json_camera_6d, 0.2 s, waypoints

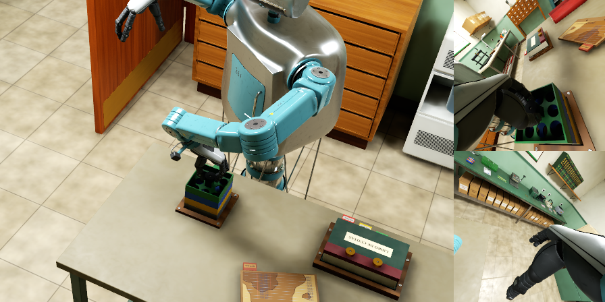R -232 -326 1800, -8 72 68, -86 29 -41, 96, tips 15 -12 123, 21 106 124, 4 106 125. L -50 77 1967, -8 73 68, -100 -4 -7, 25, tips 16 -26 124, 21 -67 125, 4 -67 126. Base. Camera 1530, 9 -73 -68
{"right": {"position": [-0.232, -0.326, 1.800], "rotation": [0.499, 0.624, -0.601, -0.863, 0.292, -0.413], "gripper": 0.096, "thumb": [0.015, -0.012, 0.123], "index": [0.021, 0.106, 0.124], "middle": [0.004, 0.106, 0.125]}, "left": {"position": [-0.050, 0.077, 1.967], "rotation": [0.022, 0.684, -0.729, -0.997, -0.043, -0.071], "gripper": 0.025, "thumb": [0.016, -0.026, 0.124], "index": [0.021, -0.067, 0.125], "middle": [0.004, -0.067, 0.126]}, "base": [0.000, 0.000, 0.000]}

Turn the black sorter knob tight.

{"right": {"position": [-0.231, -0.326, 1.799], "rotation": [0.499, 0.624, -0.601, -0.863, 0.292, -0.413], "gripper": 0.096, "thumb": [0.015, -0.012, 0.123], "index": [0.021, 0.106, 0.124], "middle": [0.004, 0.106, 0.125]}, "left": {"position": [-0.050, 0.077, 1.967], "rotation": [-0.440, 0.585, -0.681, -0.894, -0.355, 0.273], "gripper": 0.011, "thumb": [0.016, -0.036, 0.122], "index": [0.020, -0.060, 0.123], "middle": [0.004, -0.063, 0.124]}, "base": [0.000, 0.000, 0.000]}
